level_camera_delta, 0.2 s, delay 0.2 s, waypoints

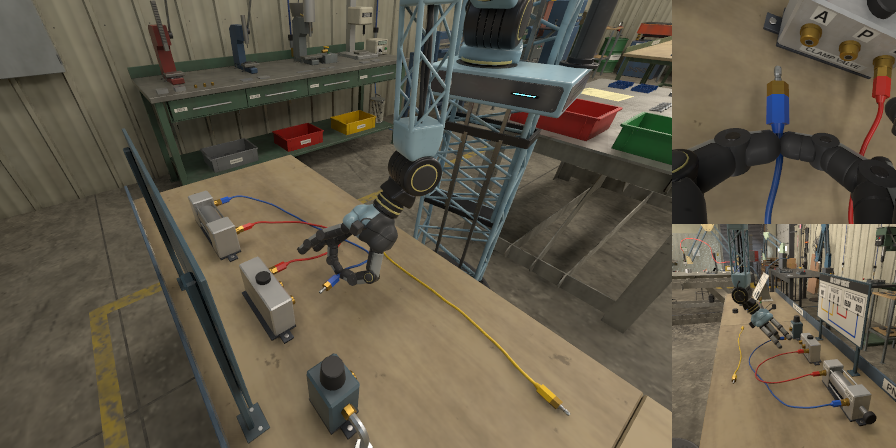R 3 510 496, -54 82 -21, -68 -27 68, 0, tips 0 -15 158, 30 94 177, 0 6 162, -30 94 176. Base. Camera 1439, 0 60 80, 100 1 0

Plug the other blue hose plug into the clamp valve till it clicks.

R464518495502522511500t500526480i500500500m500460461r500500500 B500500500
